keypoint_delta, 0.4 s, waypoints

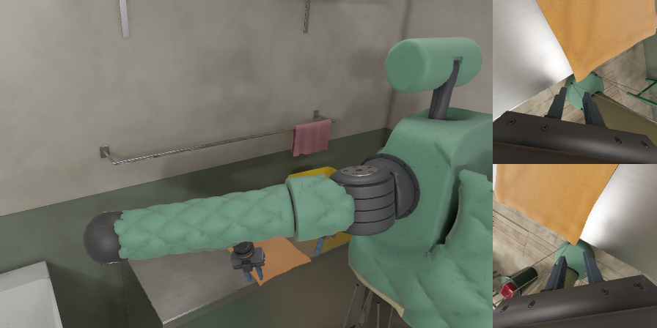R 309 898 1215, -25 95 -21, 28 28 92, 32. L 55 897 1051, 30 95 14, 95 -28 -12, 31. Base. Camera 948, 1 40 92, 100 -3 0

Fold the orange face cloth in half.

R492495449523526566493486583 L549495486430527506426487539 B500500500
